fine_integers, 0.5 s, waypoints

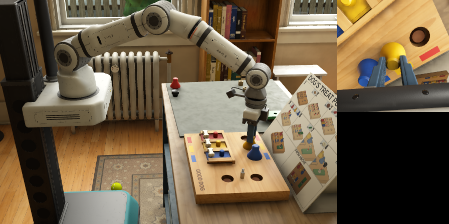R 674 -289 79, 0 0 -100, 46 89 0, 23. Base. Camera 364 -1428 751, 2 89 -45, 100 -2 0
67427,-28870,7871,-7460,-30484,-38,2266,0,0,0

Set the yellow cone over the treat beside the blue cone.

67430,-28908,7714,-7461,-30483,-48,3766,7,-1,0
